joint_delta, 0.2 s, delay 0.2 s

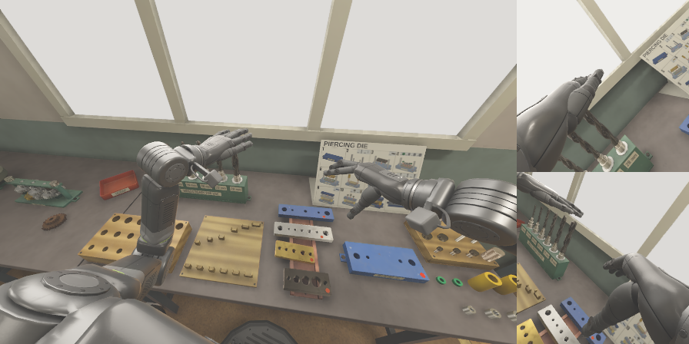R joints 85 57 -80 128 -116 36 -138, 419 -52 303, 18 45 -88, 66 60 45, 96, tips 15 -12 123, 21 106 124, 4 106 125, -13 107 122, -28 104 102. L joints 22 25 9 140 34 -92 10, 433 252 301, 50 -9 -86, -85 16 -51, 28, tips 56 -104 74, 26 -140 101, 4 -153 102, -18 -142 101, -40 -123 85. Torso joints 373. Base. Head 21 41. Camera 71 31 626, 70 28 -65, 36 -93 0

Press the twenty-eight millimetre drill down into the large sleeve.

R500500500500499500500500 L493502508526508479511501t500500500i500497496m500500500r500497496l500500500 B500500500 E500500
